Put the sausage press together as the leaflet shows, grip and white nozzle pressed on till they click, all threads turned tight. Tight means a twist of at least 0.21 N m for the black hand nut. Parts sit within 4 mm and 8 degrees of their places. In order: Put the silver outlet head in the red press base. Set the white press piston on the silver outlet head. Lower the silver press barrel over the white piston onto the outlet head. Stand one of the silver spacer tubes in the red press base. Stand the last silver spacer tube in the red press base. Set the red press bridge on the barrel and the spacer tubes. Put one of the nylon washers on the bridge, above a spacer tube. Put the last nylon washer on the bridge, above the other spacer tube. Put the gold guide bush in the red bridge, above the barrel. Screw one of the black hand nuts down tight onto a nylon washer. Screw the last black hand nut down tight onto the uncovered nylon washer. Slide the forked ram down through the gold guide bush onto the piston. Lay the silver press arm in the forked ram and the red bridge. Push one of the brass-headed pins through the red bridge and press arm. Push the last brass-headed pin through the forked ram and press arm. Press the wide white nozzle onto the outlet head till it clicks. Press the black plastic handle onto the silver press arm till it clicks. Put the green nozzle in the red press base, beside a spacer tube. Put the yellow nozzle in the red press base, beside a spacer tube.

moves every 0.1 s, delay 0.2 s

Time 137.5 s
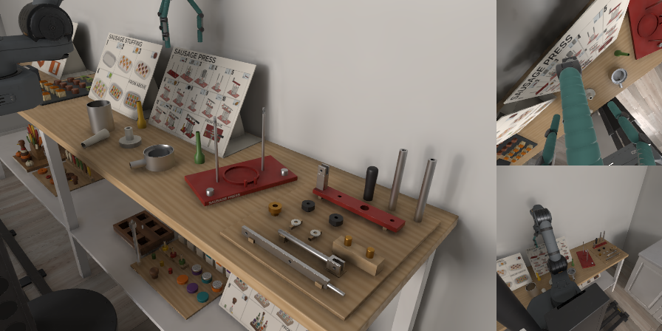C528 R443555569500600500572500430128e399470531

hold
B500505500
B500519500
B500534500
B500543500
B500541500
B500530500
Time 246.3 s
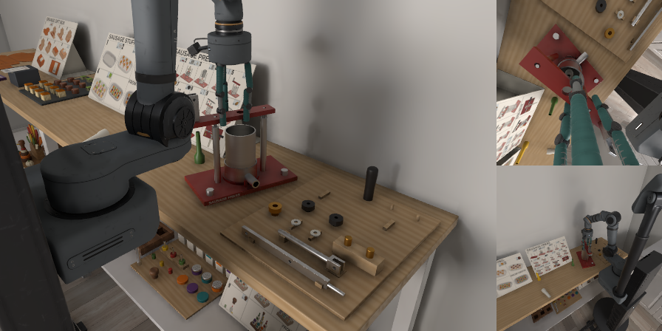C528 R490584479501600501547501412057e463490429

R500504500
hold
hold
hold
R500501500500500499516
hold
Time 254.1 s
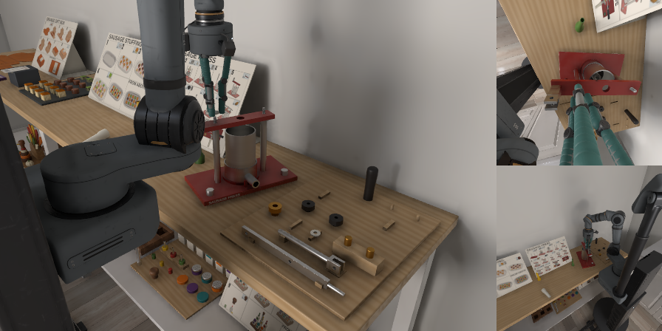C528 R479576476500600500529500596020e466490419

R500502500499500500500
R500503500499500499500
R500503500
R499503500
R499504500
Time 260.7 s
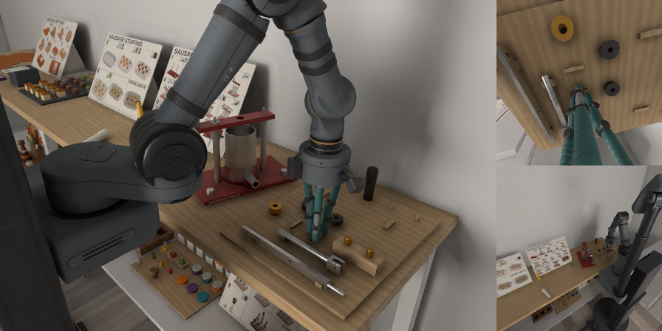C528 R539626420500600500526500596020e508504406

hold
hold
R499494502
R498483505
R495471513500499500500
R491462524500497501500
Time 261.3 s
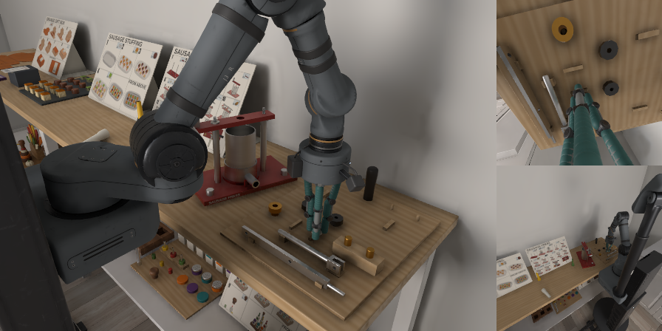C528 R538622421501600500527500596020e505502405

R488458533500496501500
R486458538499496501500
R485458540499497501500
R484460541500496500500
R484462543500496500500
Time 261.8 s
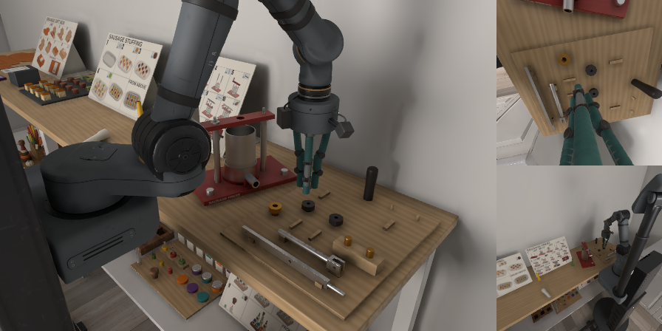C528 R532600438501600500521500598020e490495409

R484465544500496501500
R483468547500496501500
R482472550500495501500
R480477552500495501500
R480482554500495500500
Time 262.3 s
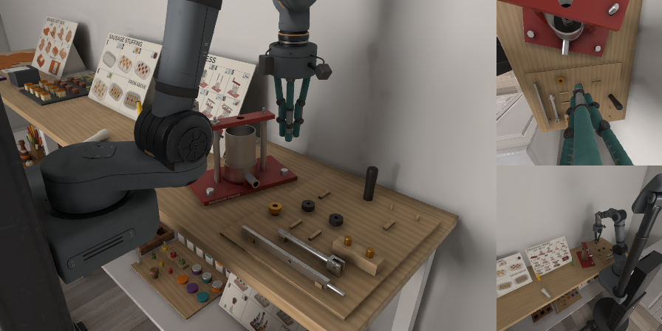C528 R522581462501600500513500599020e484493419

R481488552500495500500
R482492549500495500500
R486498540501496500500
R490504528
R494506515501499500500
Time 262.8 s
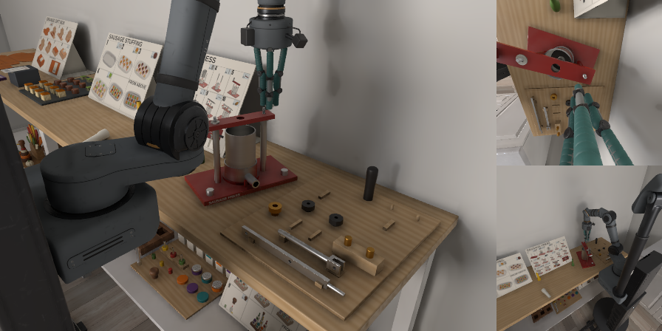C528 R511575490500600500504500600020e482497438

R498503506
hold
hold
hold
R499501500500500499500
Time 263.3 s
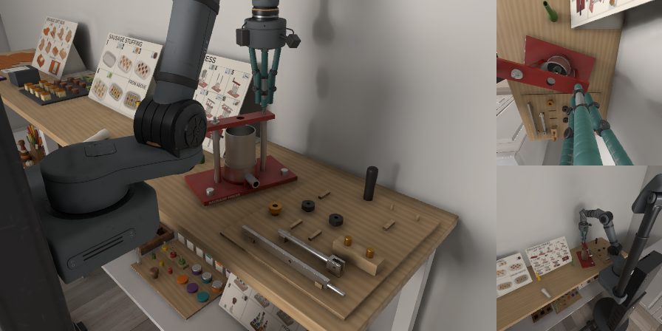C528 R510576492500600500503500600020e482498440

R499501500500500498500
R499501500
R500502500
R501503500
R500504500
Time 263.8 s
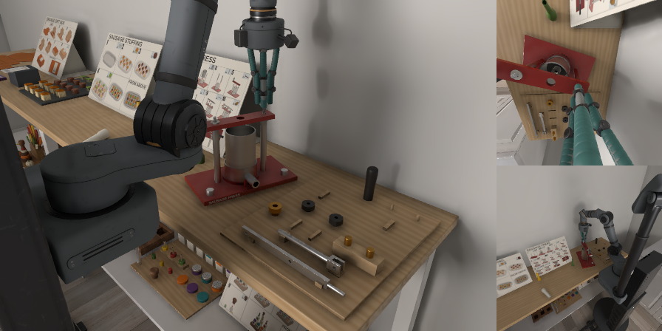C528 R510577492502600500503499600020e481497440

R500504500
R500504500
R500504500
R500504500
R500504500
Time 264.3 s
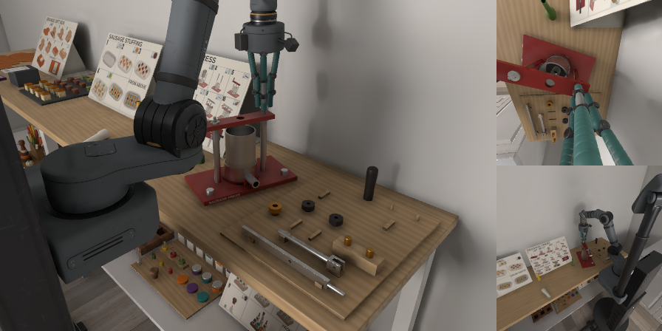C528 R510579492502600500503500600020e481498440

R500503500
R500504500
R500505500
R500504500
R500503500
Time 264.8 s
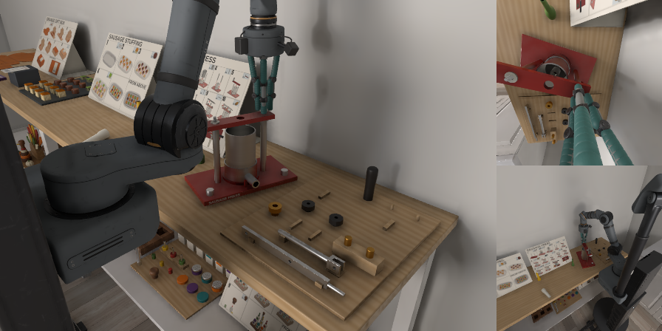C528 R510581492502600500503500600020e482498441

hold
hold
hold
R500500500500500500512
hold
hold
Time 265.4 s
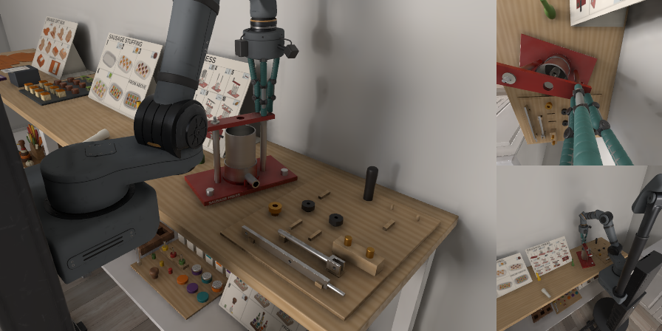C528 R510582492502600500503500600020e482498441

hold
hold
hold
R499495500500500500518
R499485500
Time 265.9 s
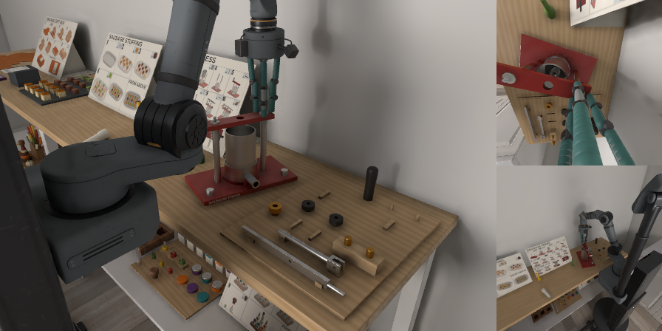C528 R510582492502600500503500600032e482498441

R500480494
R502482483
R504492467
R506504453499499501500
R506516448
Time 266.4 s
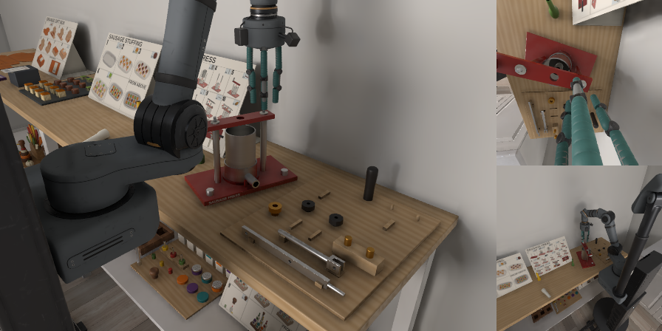C528 R511574485502600501504499600050e480495433

R506527449500499501500
R505535454
R505540458
R505544462499499501500
R504546465
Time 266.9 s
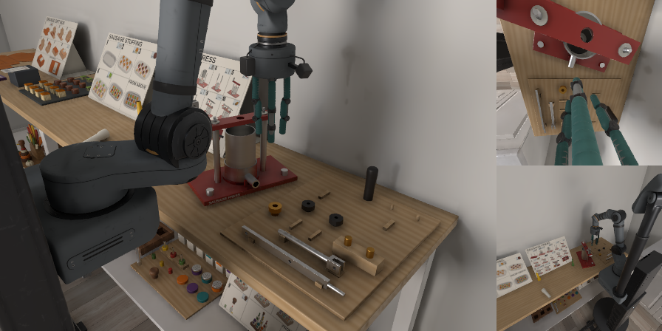C528 R514590459501600501502499600050e480492416

R503544469
R503538475
R502530482
R501524488
R501516494
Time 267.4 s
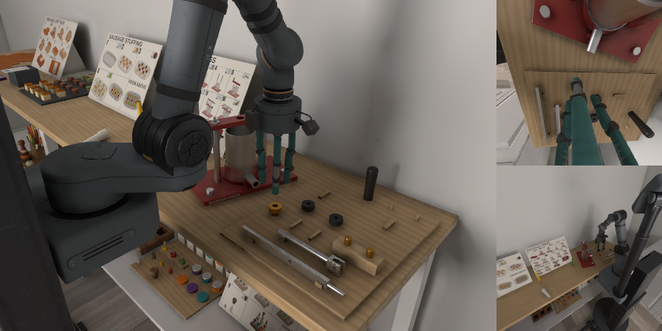C528 R517613443500600500501500600050e489495416

hold
R500501499
hold
hold
R500507501
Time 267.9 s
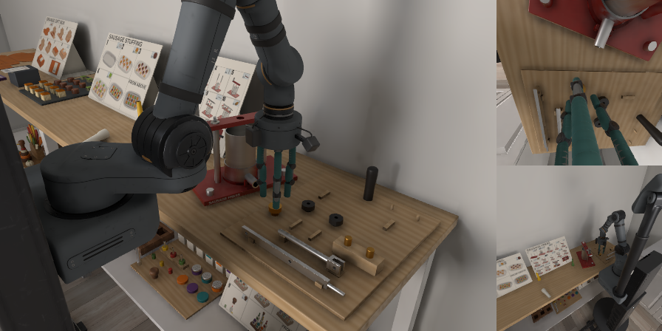C528 R517617442500600500501500600050e491496417

R500514501
R500515500
R500512499500499500460
R500507499501500500460
R500503500501500500460
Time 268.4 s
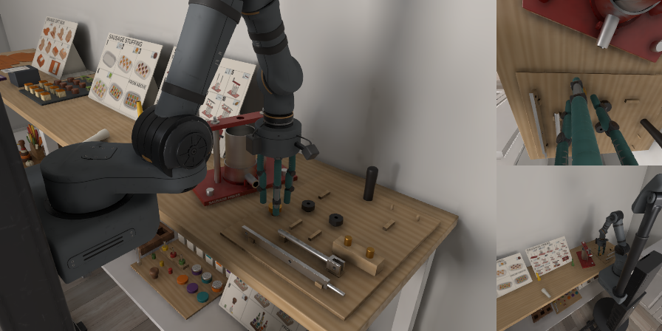C528 R517623442500600500500500600049e495499420

R500500500500500500460
R500500500500500500464
hold
hold
hold
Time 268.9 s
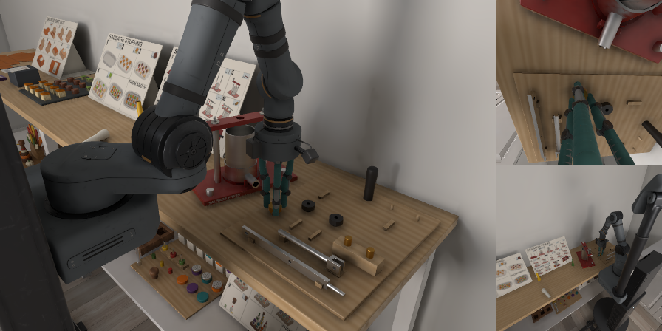C528 R517624442500600500500500600030e495499420

hold
hold
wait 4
R500498500
R500488500
R499476502
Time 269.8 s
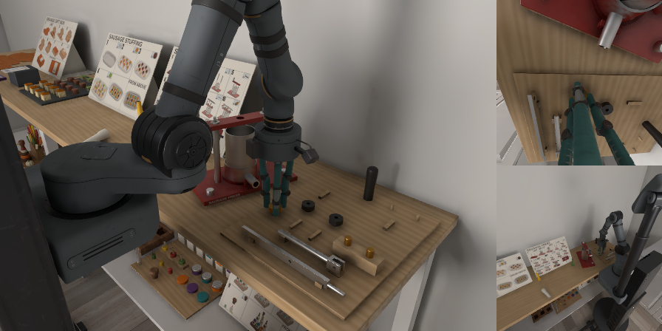C528 R517624442500600500500500600029e495499420

R495463510
R491454518
R488450525
R486449530499501501500
R484450533
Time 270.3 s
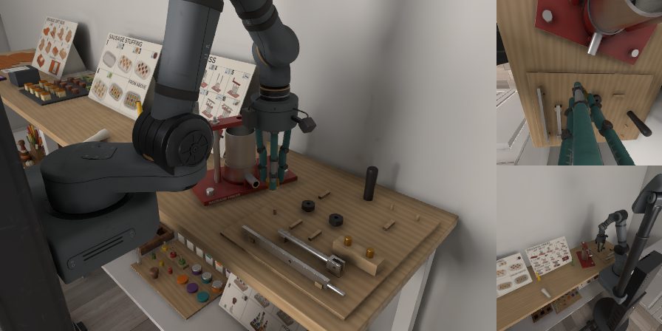C528 R513603448501600501500499600029e482492413

R483453535e489498505
R481458539
R478464543500501501500
R476475548
R477486548500501500500
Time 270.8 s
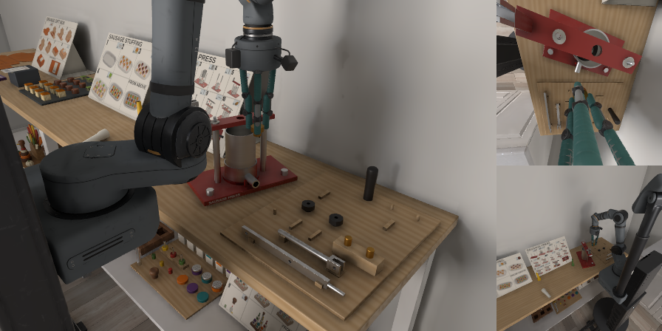C528 R502576470500600500502500600029e475491418

R483498536
R489505522
R495505509
hold
R500500500
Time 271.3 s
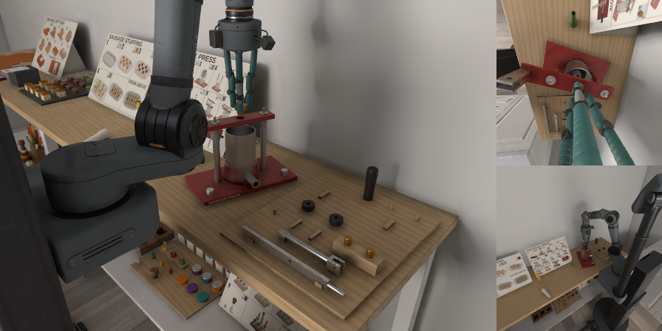C528 R495576484500600500503500600029e474493430

hold
hold
hold
R499501500497500497500
R499502500495500495500
R499503501494500494500
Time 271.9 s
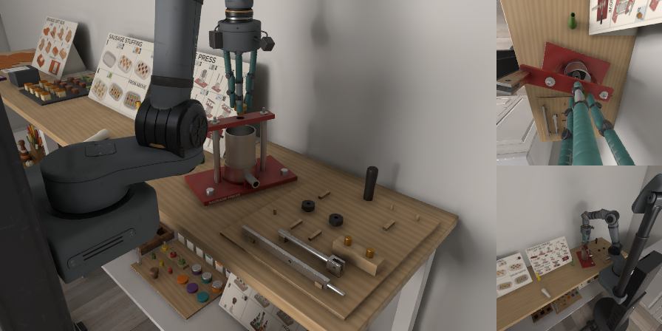C528 R495576484501600499503501600029e474493430

R499503501495500495500
R500503500497500497500
R500503500
R500503500
R499503500
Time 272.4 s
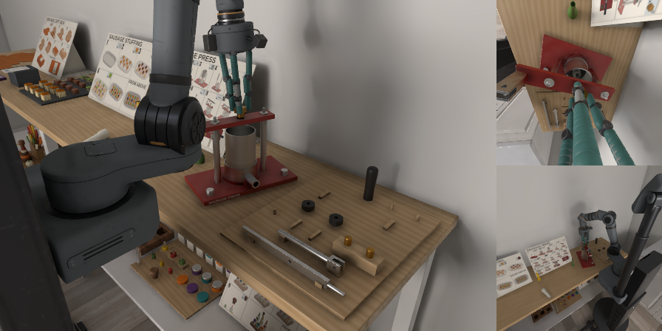C528 R495578484509599492504508600029e472493435

R499502501
R499501501501500501500
R499501500504500504500
R501502498506500505500
R502502498506500505500
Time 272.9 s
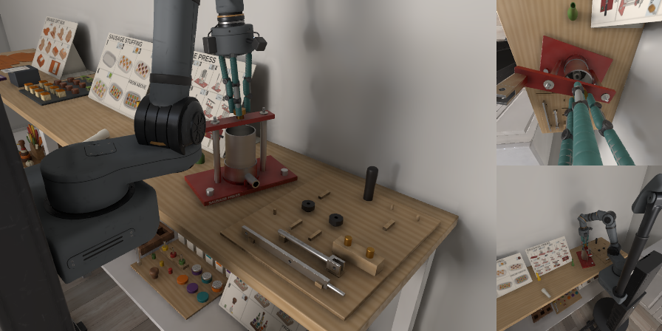C528 R494579485506600494504506600029e473493434

R502502499504500504500
R501504500502500502500
R500506500
R500505500
hold
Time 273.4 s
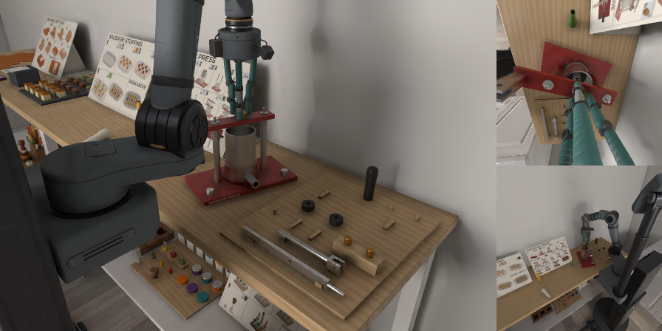C528 R495582484500600500503500600029e475493430

hold
R500501500500500500515
hold
hold
hold
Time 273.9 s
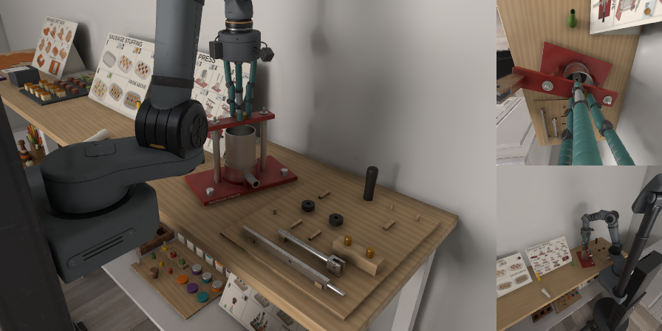C528 R495582484500600500503500600035e475493430

hold
hold
R500498500500500500506
R500490500
R502483498
R510482490500501500500
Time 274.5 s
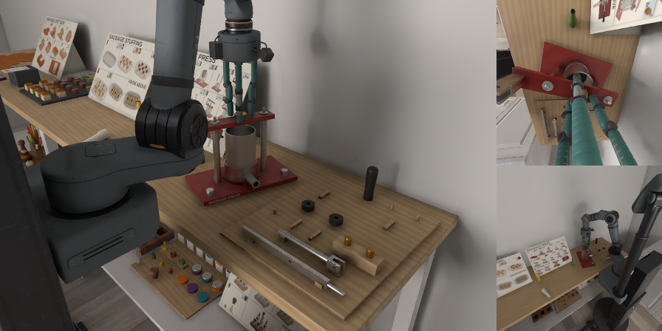C528 R495580484500600501503499600050e474493430

R520486481500503500500
R531495471500505500500
R538504465499507501500
R540514463499507501500
R538523465500506500500
